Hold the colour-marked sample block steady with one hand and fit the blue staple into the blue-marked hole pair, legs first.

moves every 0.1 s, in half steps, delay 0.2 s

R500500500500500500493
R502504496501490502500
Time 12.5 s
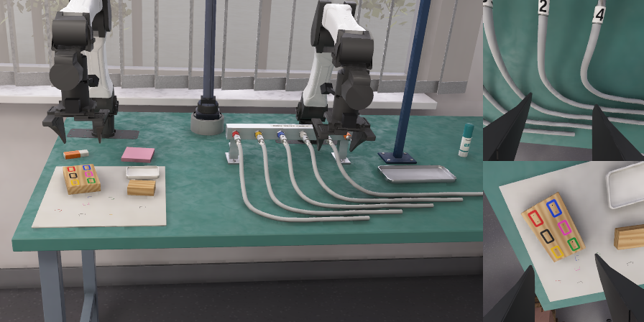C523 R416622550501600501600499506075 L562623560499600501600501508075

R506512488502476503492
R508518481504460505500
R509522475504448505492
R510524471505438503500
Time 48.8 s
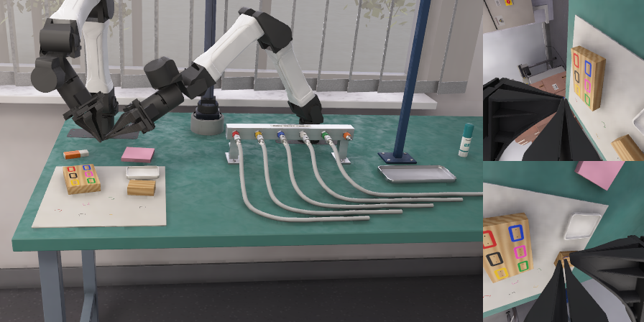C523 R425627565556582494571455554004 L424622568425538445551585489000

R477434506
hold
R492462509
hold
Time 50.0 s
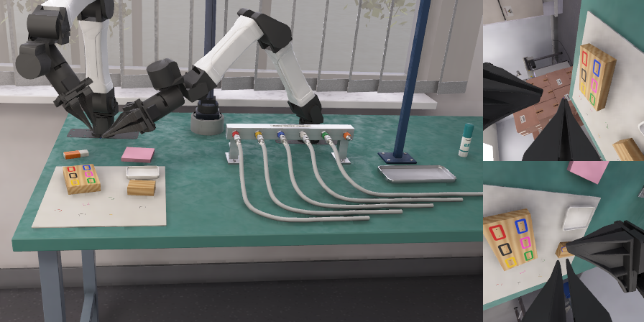C523 R419618564561578488575449542008 L422620569426527439539592494000

R487450493515542465500 L485456491504472566500
R490446500513540464500 L484448490504476566500
R493444508511540463500 L481438492502478567500
R495446509511540463500 L482440494504482569500
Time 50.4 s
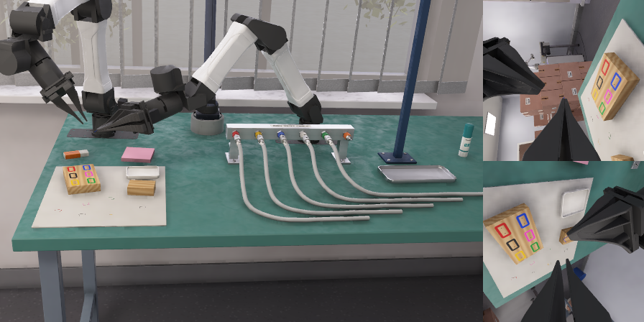C523 R415614563566573480575440528008 L420615569428511432518598497000

R496446508509540463500 L483444495505482567500
R498444504506540462500 L486440496506484572500
R498444501501540463500 L492438496507484573500
R501444502503540462500 L496438498507486573500
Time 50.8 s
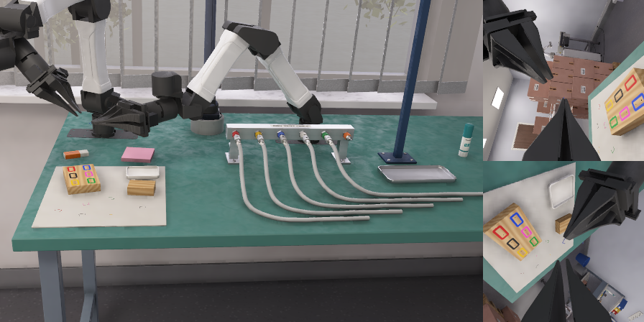C523 R412609563571564471569429512008 L418610568433495426493600499000

R502446503503538459500 L498442497509488575500
R505448503503536459500 L499448498510490574500
R505452503503534462500 L500456500510492571500
R505460503501526469500 L502468503508494558500
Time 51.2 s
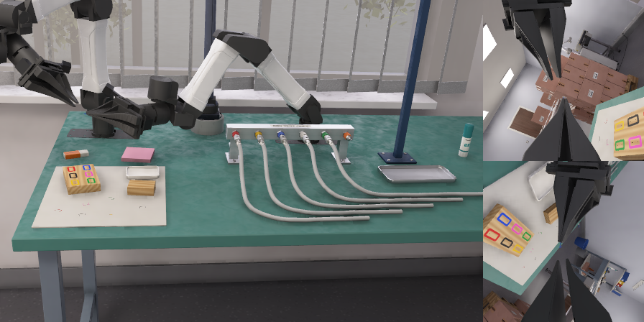C523 R411603564574553458558419498008 L416603567442478422462593502000

R506466501 L505478503
hold
hold
R502488499497506492500
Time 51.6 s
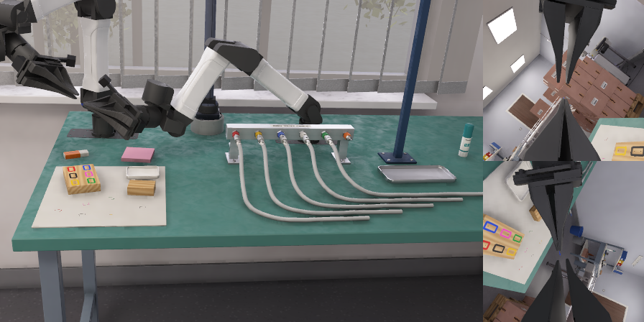C523 R412600564574547452549413492008 L416599567448469420445584503000

L500500503
hold
R503492500
R510500497500502500500
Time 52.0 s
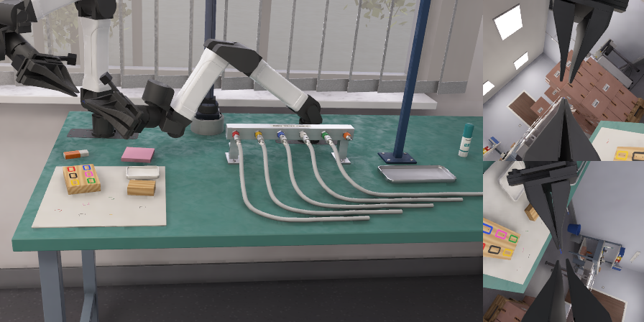C523 R412599564575545452547412491008 L417598567450468419443582503000

R521510494504500502500
R527514492505500503500
R527516489
R520514489
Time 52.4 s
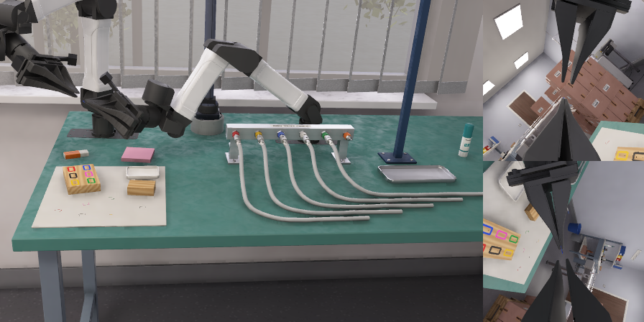C523 R413600564575546452547412490008 L417598567450468419442582503000

hold
hold
hold
hold
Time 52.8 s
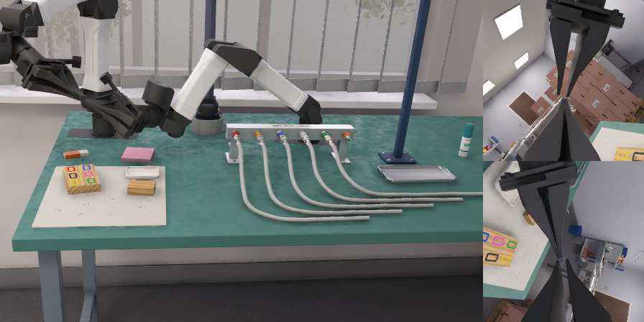C523 R416601562575546453546412488008 L417598567450468419442582503000

hold
R504504502501500504500
R507506502502500506500
R508508501503500508500
R510510500502500509500
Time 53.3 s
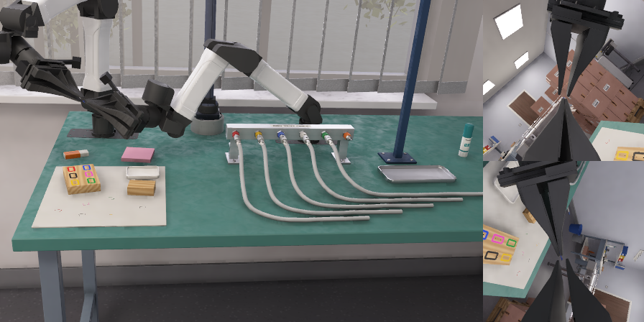C523 R415601562575546453547412488008 L417598567450468419442582503000

hold
hold
hold
hold
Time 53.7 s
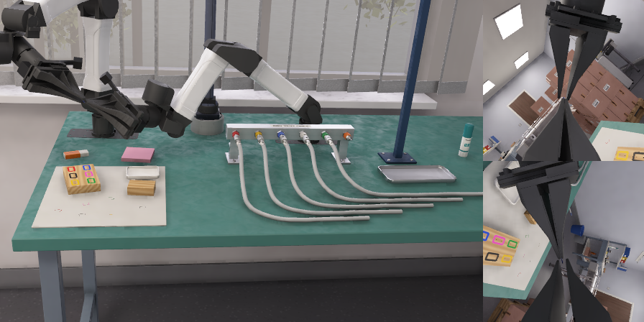C523 R416602561574548454548413488008 L417598567450468419442582503000

R504504502
R504504502499500506500
R506504501
hold
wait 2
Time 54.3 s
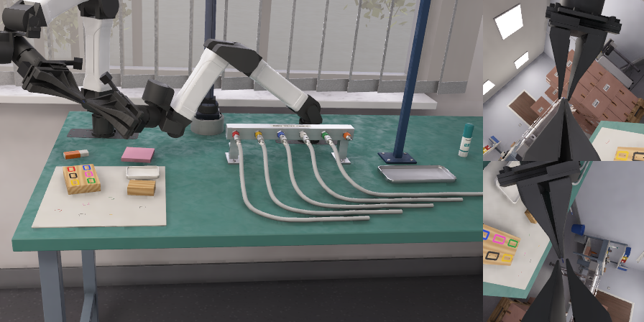C523 R416602561574549453549414488008 L417598567450468419442582503000

hold
R501502502500500503500
R501502502500500503497
hold
hold
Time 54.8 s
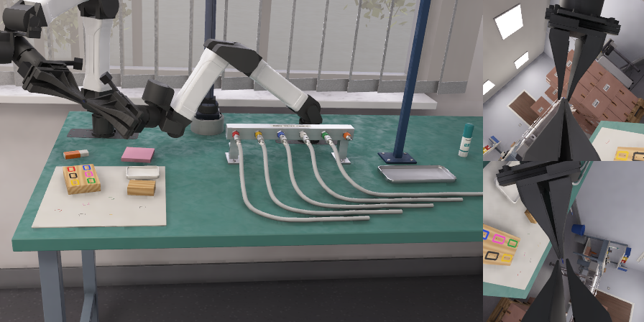C523 R416602561574549453549414488006 L417598567450468419442582503000

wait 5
L497506502501502504516
hold
hold
hold
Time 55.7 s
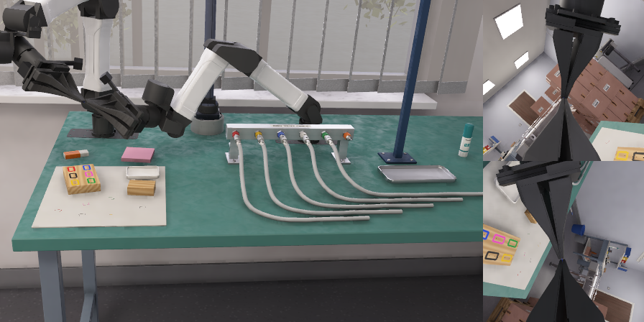C523 R416602561574549453549414488000 L417598567450468419442582503015

L502500509501500504500
L511490517498498504500
L520488528497498502500
L528492542
L529492546496498501500
L524474540
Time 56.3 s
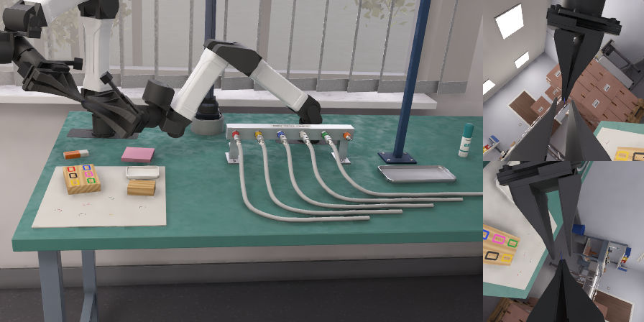C523 R416602561574549453549414488000 L418600568450469419443582503017

hold
hold
hold
R501516502507492512500 L510478497496500495500
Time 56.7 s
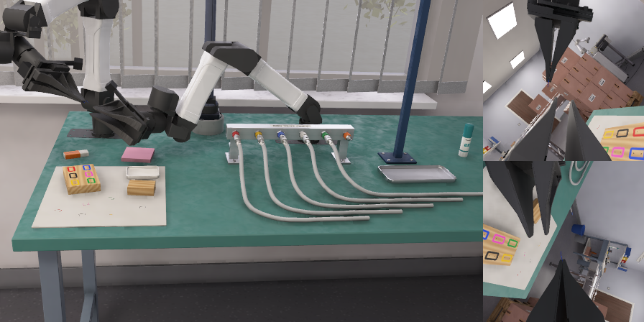C523 R416602561574549453549414488000 L419604572449470419445584503017

R501530502513484523500 L506514485498502478500
R503546500520478535500 L509530475497506461500
R499556498525472544500 L508536471496510450500
R496562501524470550500 L511532463495514443500
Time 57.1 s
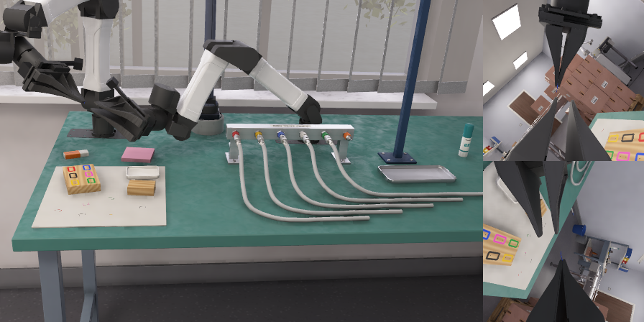C523 R417603561574552456552415487000 L420603572449470419446584503017

R491564505524468553500 L514522463495516443500
R487564506522468554500 L512518473497522441500
R485564507521466555500 L508524481498526440500
R484562505521466555500 L502526483500528439500
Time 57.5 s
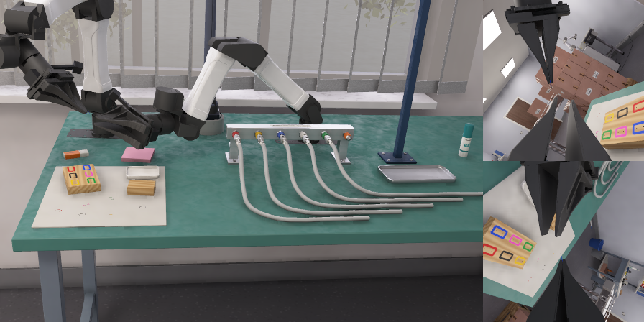C523 R418610560567568471568428488000 L422610566441483421467594504017

R484558505519466556500 L499530480501530438500
R482556507518464555500 L501536479506532437500
R482554507516464556500 L504542479510534438500
R479552506515462554500 L503548482512534442500
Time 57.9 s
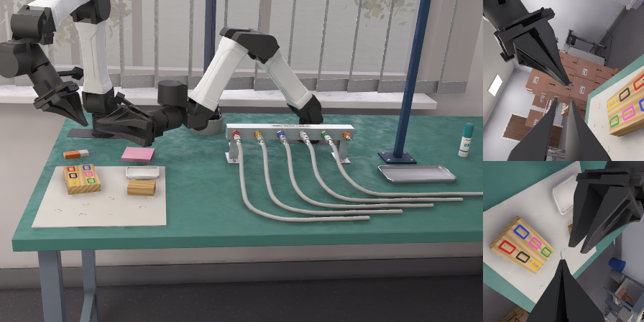C523 R418619560552585489585447495000 L423614562430501429495600506017

R480550503515462554500 L504556486515534445500
R477548500512460554500 L508564491519536447500
R477546493510460554500 L511570494523536449500
R475548484504460553500 L512570493527538450500
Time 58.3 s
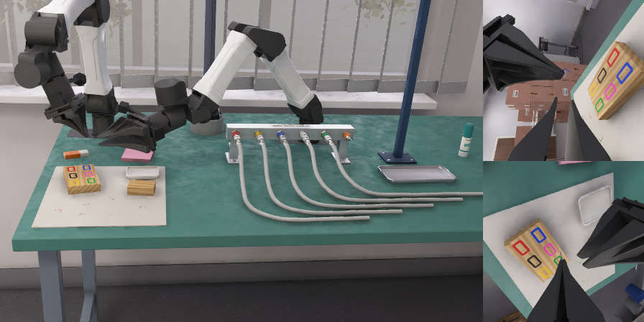C523 R417624561536593500593464505000 L424621558425519437517598510017

R476550476501460553500 L513576490530540451500
R474554480503460552500 L515588490534540453500
R476554486503460549500 L518604496537538453500
R480544488501468537500 L522606508534532460500
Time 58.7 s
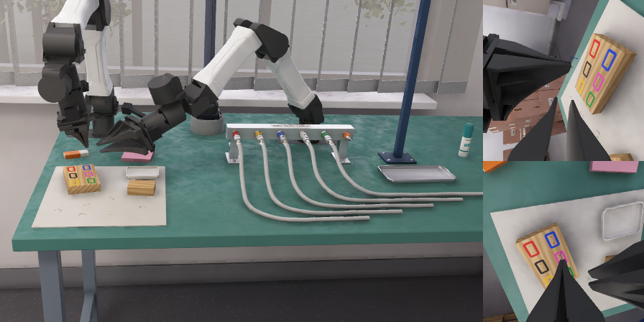C523 R416631561514599509597484520000 L423622554421536450534593513017

R483530491501478527500
L521572524523516477500
R486518498
L507530512
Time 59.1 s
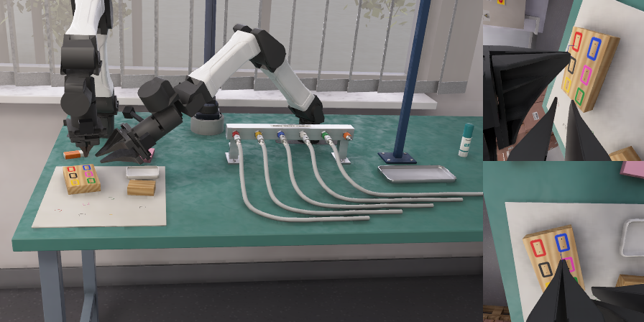C523 R414635559497599510594500533000 L425632553423553465550585518017

hold
L500520503
L485524510507504499500
L471534518510506500500
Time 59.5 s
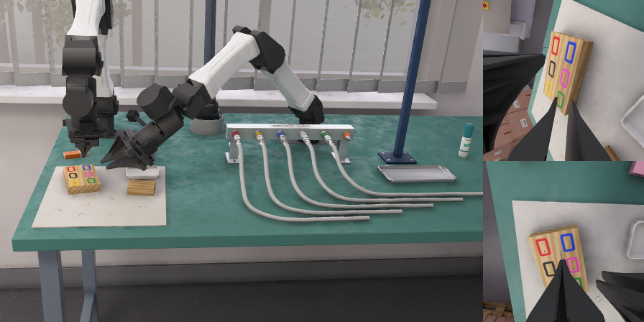C523 R414635559495599510594502533000 L426634554424556468552583520017

L465544520511506501500
L465552517513506500500
L469554519513506500500
L471544515
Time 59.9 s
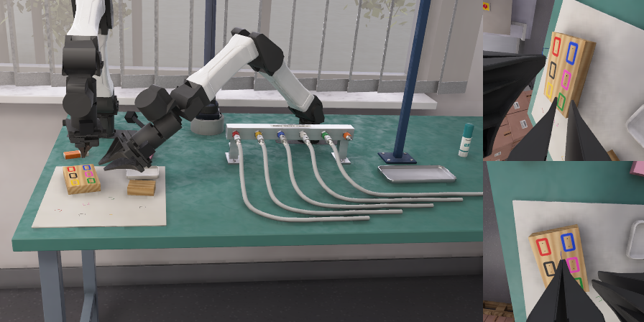C523 R414635559495599510594502533000 L423636555423556469552583521017

L477530510
hold
hold
hold
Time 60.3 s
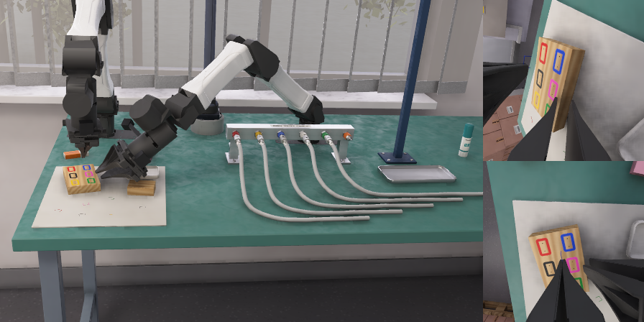C523 R414635559495599510594502533000 L421640556423557472553582522017

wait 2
L488516507
L485518504
L482520504
L484522502
L487524506
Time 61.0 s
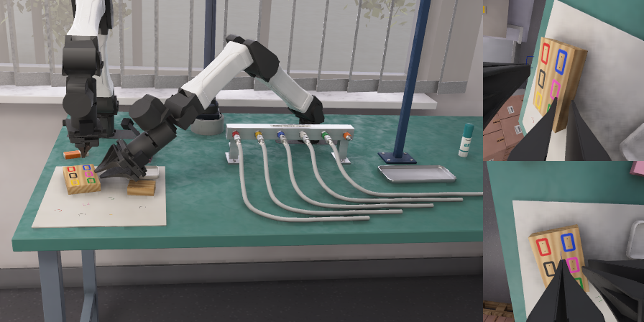C523 R414635559495599510594502533000 L421639555422556472552583521017

L492528509
L503548510509500493500
L516568513513500484500
L530590515515498478500
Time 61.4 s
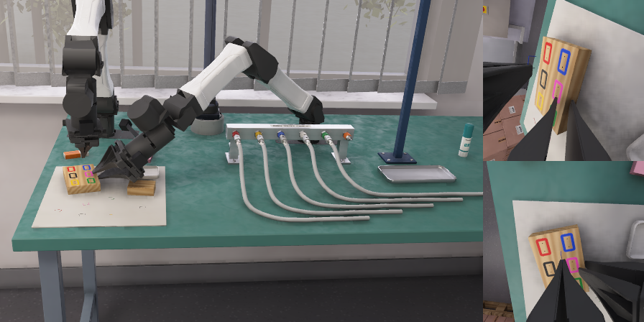C523 R414635559495599510594502533000 L420640555422556472552583521017

L539608517519498472500
L539606517
L539606520517498474500
L537606521
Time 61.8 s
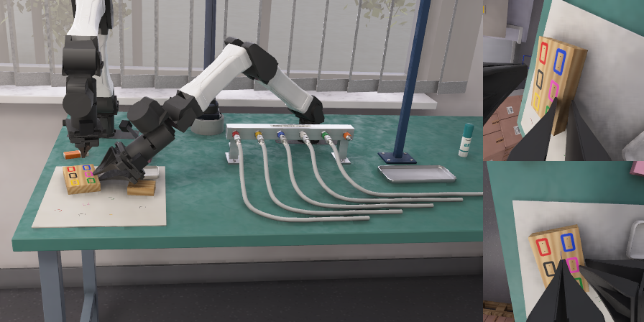C523 R414635559495599510594502533000 L421642554423557472553582522017

hold
L536604523517498474497
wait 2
L539606523519498472497
hold
L537608521518498471500
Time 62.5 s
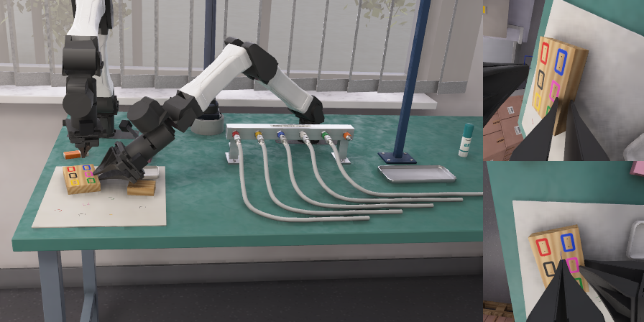C523 R414635559495599510594502533000 L421641554423557472552582522012

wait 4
R503532510505498506500
R508546517505500509500
R509554518506500511500 L537608521518498471497
R511554514
R508542504502500509500
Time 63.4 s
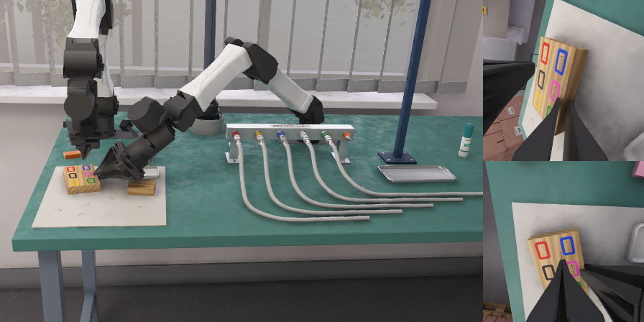C523 R414638561493599512594503534000 L421641554422556472552583522009

hold
hold
hold
hold
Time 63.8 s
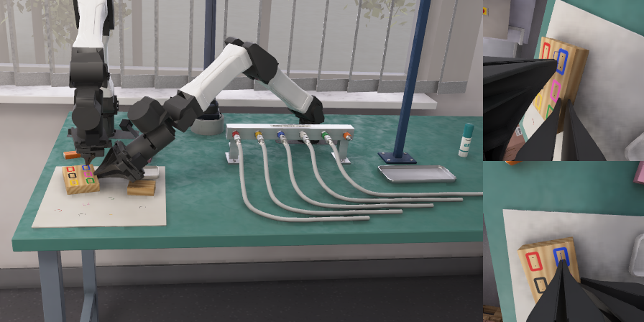C523 R415641561491599512594505535000 L421641554422556472552583522009

R501516502
R501516502
R502516499501502504500 L541616523
R502518496 L543624525519498467500
R501518494498502504500 L545630528521498465500
R502518493 L546634529523498464500
R501518494498502504500
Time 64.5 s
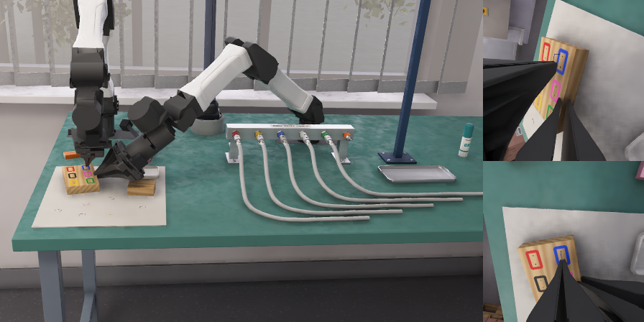C523 R415641561491599511594505534000 L421641554422556472552583522009

R502516496 L546634529
hold
hold
hold
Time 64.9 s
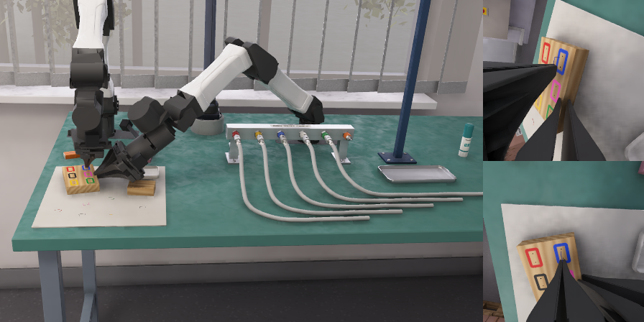C523 R415642560490599510594506534000 L421641555422556473552582522008

R500514503502502503500
R501512504
hold
hold
hold
R500514503
R501516502
R501518502
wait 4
R499516506
R499516508505502503500
hold
R499516508
hold
hold
hold
R499516508
R497516510
hold
hold
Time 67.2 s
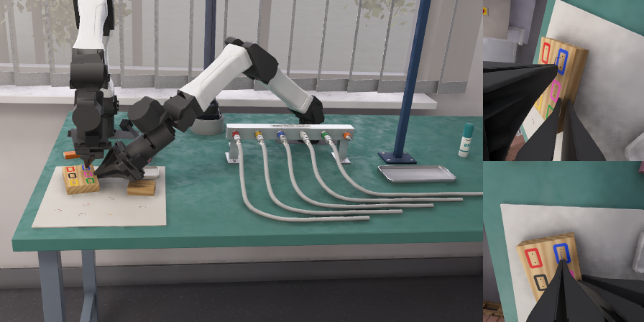C523 R415642560490599510594506533000 L421641555422556473552582522008

hold
R499514506
hold
hold
R498514501
R497514500501500504500
R498514497
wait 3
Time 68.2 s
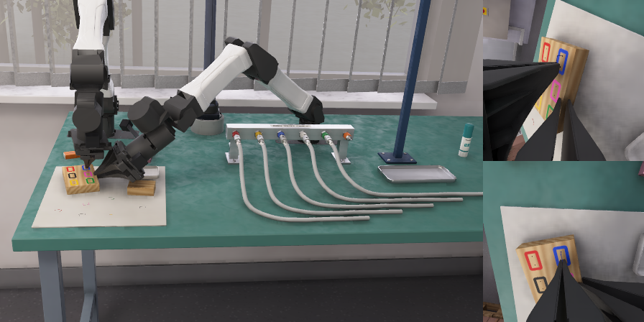C523 R415642561490599510594506534000 L421641555422556473552582522008

hold
R498514497498502504500
R499516496
hold
hold
L548634528
hold
hold
R499514493
R498514491498500504500
R500512490495500504500
R498512488
R498510488
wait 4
R499510486
R498508484492500503500
R498508481
R498506481491500505500
hold
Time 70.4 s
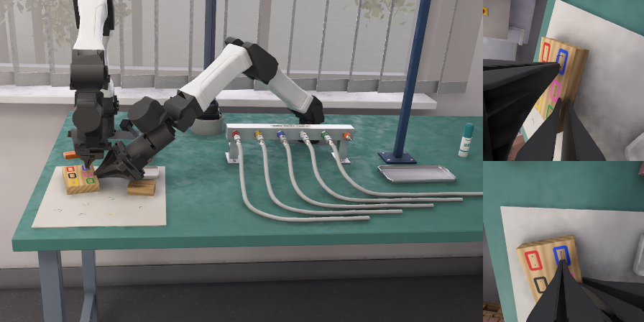C523 R415642560490599510594506533000 L421641554422556473552582522008

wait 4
R500510490497500502500
R499514496501500502500
R499518498503500500500
R500520500504500502500
R500522500
R501522502504500502500
hold
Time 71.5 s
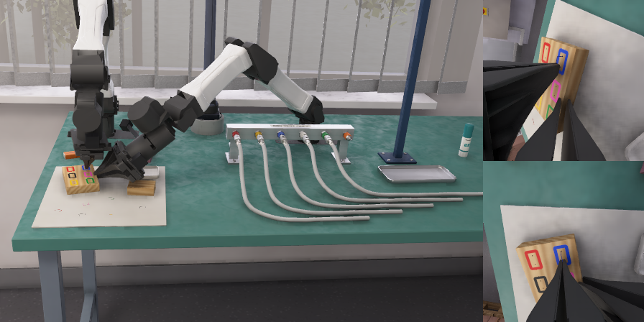C523 R415643560490599510594506533000 L421641554422556473552582522008

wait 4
R501512502
R501506502501500502507
hold
R504506502
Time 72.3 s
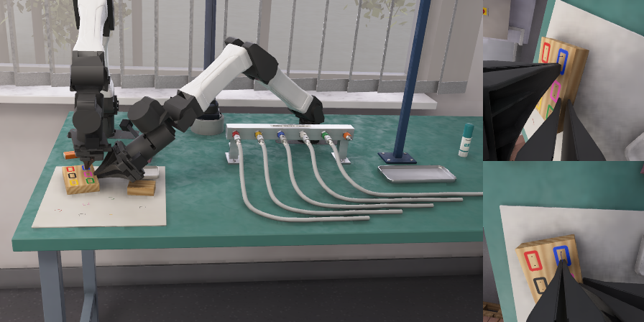C523 R414643560489599510594507533005 L421641554422556473552582522008

hold
R504506502
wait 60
R504506502502500499507
hold
hold
R505494509
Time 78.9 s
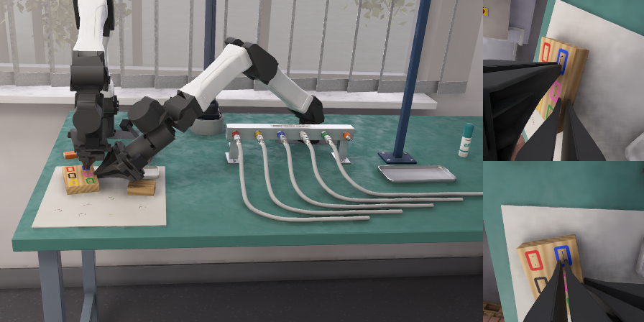C523 R414643560488599510594508534012 L421641554422556473552583522008

R500482516
R497480518499500496500
R495482519496500495500
R494484518495500497500
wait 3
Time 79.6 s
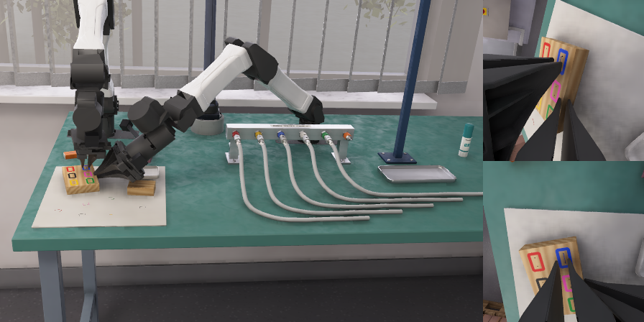C523 R413641562489599510594507533012 L421641554422556473552583522008

hold
R498496501498500497497
R498498501499500498497
R498500501499500498497
R498502501500500500500
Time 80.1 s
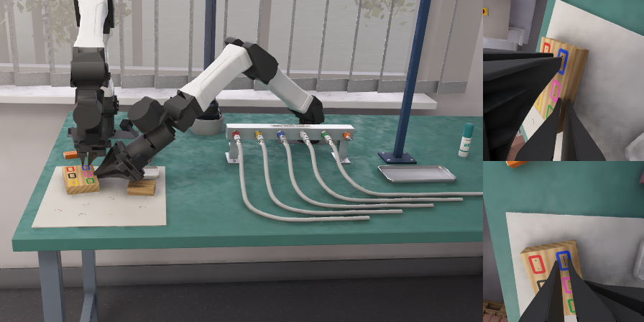C523 R413641562489599510594507533007 L421641554422556473552583522008

R498504504
R498506507503500500500
R499510511506500501500
R498514514
R498518517508500501500
R497520518
R497520515508500501500
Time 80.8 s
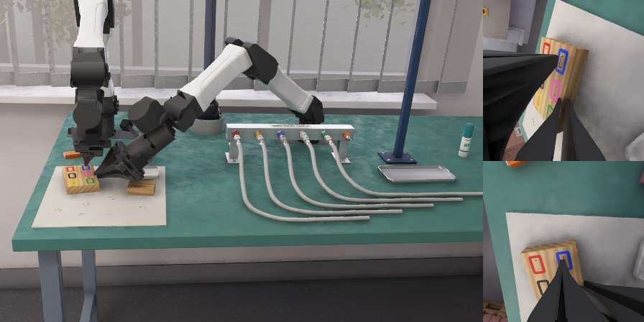C523 R413642563489599510594507533000 L421641554422556473552583522008

R496520511508500501500
R497522512
R497524512511500501500
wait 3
R499508506504500499500
R500492500497500500500 L545628528521496465500
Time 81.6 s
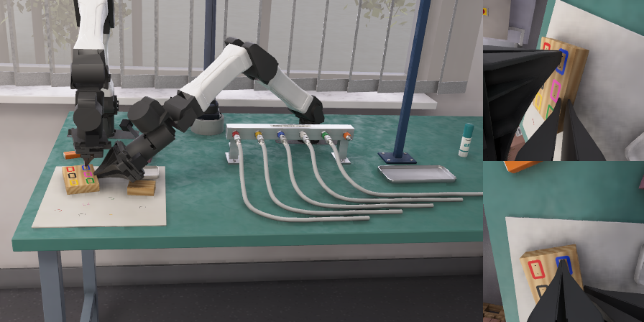C523 R413642564488599512594507533000 L421641554422556473552583522008

R502480496493500498500 L535594521516498475500
R501466492488500497509 L522556511510498484514
R491446479475500494500 L511522504505500493500
R481422467465500492519 L500486497501500502500
R475406462458500490500 L509468498498502504500
R469402461456500489513 L524456504498502501500
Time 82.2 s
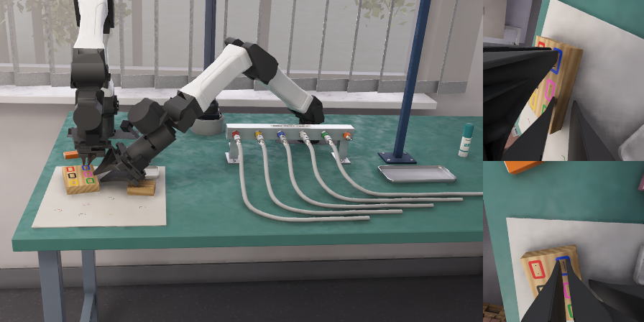C523 R413640564489599509594507533019 L421642555423558473553582523022

R473410463461498490500 L537438511
R479424471468496492500 L551420519
R487444477 L556406519
L552396515
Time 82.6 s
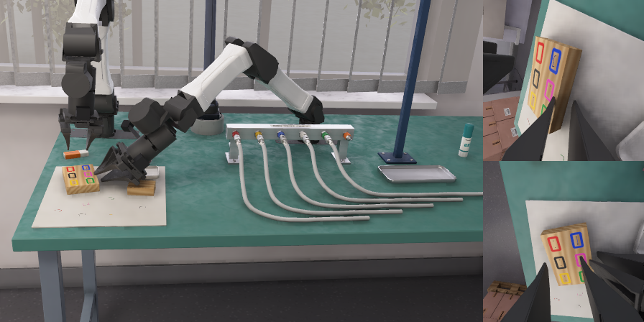C523 R409628559492599490595510529040 L424640556424559474554581524022

L548406513
L543426512
L536454513500504500500
hold
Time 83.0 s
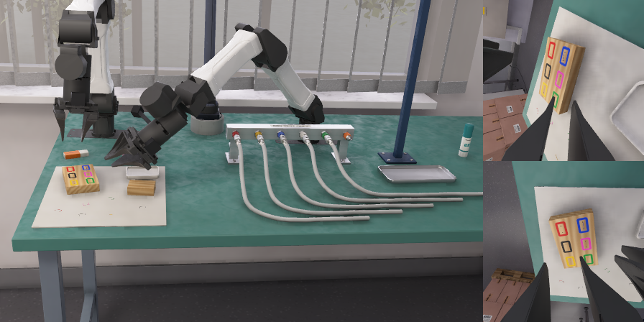C523 R408625558493599486595511530040 L429629557422557472552582522022

hold
hold
hold
hold
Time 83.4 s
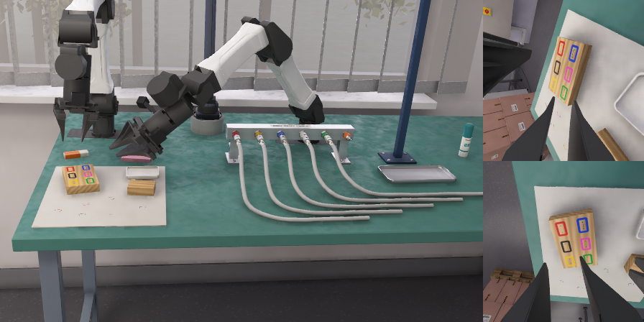C523 R408625558493599486595511530040 L431626558422557473552582522022

hold
hold
hold
hold
